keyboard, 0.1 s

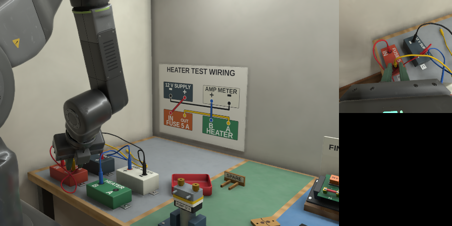R -248 294 783, -33 74 59, 87 -1 50, 18. Base. Camera 347, 0 20 98, 100 0 0

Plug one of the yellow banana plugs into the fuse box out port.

> d1 r1 s1 z8
